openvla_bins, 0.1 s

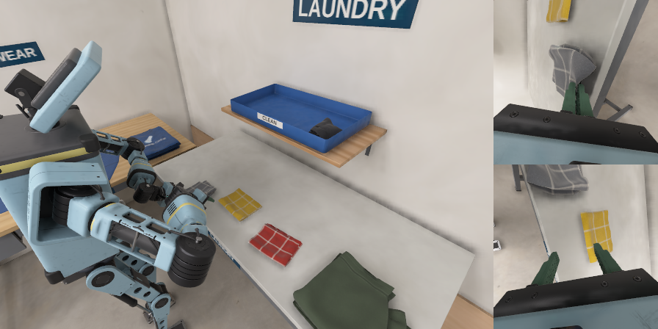R -174 183 1031, 32 30 90, 60 -80 5, 66. L -313 156 1204, 66 15 74, -41 89 18, 4. Base. Camera 860, -6 -80 -59

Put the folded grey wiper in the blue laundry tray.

128 128 128 128 128 128 154 125 131 127 128 128 128 15 128 128 128
